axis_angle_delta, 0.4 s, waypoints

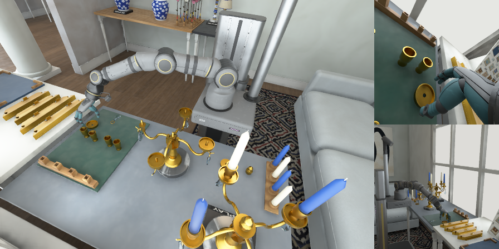R 347 -565 42, 0 0 -100, 86 -50 0, 66, tips 13 0 104, 20 78 106, 6 79 105. Base. Camera 791 60 656, -69 -20 -70, -34 94 7

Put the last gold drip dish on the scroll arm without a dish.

position: 0.1 0.1 -3.0; gripper: 6.6; thumb: 0.0 0.0 0.0; index: 0.0 0.0 0.0; middle: 0.0 0.0 0.0
base: 0.0 0.0 0.0
